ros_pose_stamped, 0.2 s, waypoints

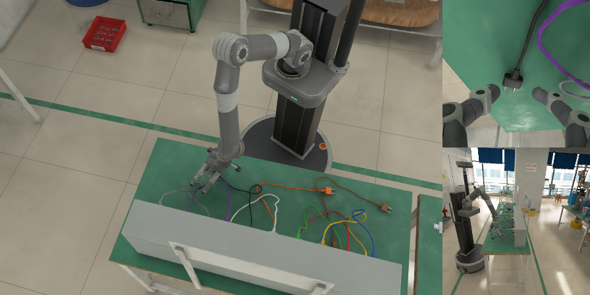R 537 -65 839, 7 -37 -93, 99 15 1, 47, tips 0 -36 176, 30 125 157, 0 34 178, -30 125 157. Base. Camera 1091 554 2471, -35 -35 -87, -64 77 -5
pose: {position: {x: 0.5366, y: -0.0652, z: 0.8394}, orientation: {x: 0.639, y: 0.745, z: -0.123, w: 0.149}}
gripper: {position: 0.0466}
thumb: {thumb_x: 0.0000, thumb_y: -0.0360, thumb_z: 0.1760}
index: {index_x: 0.0303, index_y: 0.1250, index_z: 0.1568}
middle: {middle_x: 0.0000, middle_y: 0.0340, middle_z: 0.1782}
ring: {ring_x: -0.0303, ring_y: 0.1250, ring_z: 0.1566}
base: {forward: 0.0000, left: 0.0000, turn_left: 0.000}

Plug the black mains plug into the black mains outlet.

pose: {position: {x: 0.5367, y: -0.0653, z: 0.8353}, orientation: {x: 0.638, y: 0.745, z: -0.123, w: 0.152}}
gripper: {position: 0.0473}
thumb: {thumb_x: 0.0000, thumb_y: -0.0367, thumb_z: 0.1759}
index: {index_x: 0.0303, index_y: 0.1248, index_z: 0.1569}
middle: {middle_x: 0.0000, middle_y: 0.0341, middle_z: 0.1781}
ring: {ring_x: -0.0303, ring_y: 0.1241, ring_z: 0.1572}
base: {forward: -0.0001, left: 0.0000, turn_left: 0.000}
